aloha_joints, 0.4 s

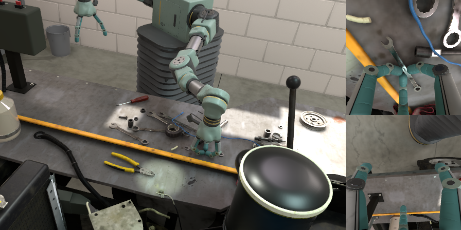R joints 114 25 -97 90 -107 114 116, 507 -106 207, 0 0 -100, 0 100 0, 142, tips 0 -82 147, 71 41 147, -71 41 147. L joints 75 24 74 56 71 124 100, 454 651 0, 0 -1 -100, -79 -62 0, 10, tips 0 17 133, 9 -6 133, -9 -6 133. Torso joints 258. Camera 1146 1161 796, -56 -57 -60, -75 65 9
[1.304, 0.416, 1.294, 0.970, 1.247, 2.163, 1.738, 0.07, 0.000, 0.017, 0.133, 0.009, -0.006, 0.133, -0.009, -0.006, 0.133, 1.984, 0.436, -1.691, 1.567, -1.860, 1.997, 2.032, 1.00, 0.000, -0.082, 0.147, 0.071, 0.041, 0.147, -0.071, 0.041, 0.147, 0.258]

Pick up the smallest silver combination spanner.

[1.327, 0.416, 1.288, 0.978, 1.214, 2.184, 1.717, 0.00, 0.000, 0.013, 0.131, 0.004, -0.002, 0.130, -0.004, -0.003, 0.130, 1.984, 0.436, -1.691, 1.567, -1.860, 1.997, 2.032, 1.00, 0.000, -0.082, 0.147, 0.071, 0.041, 0.147, -0.071, 0.041, 0.147, 0.258]
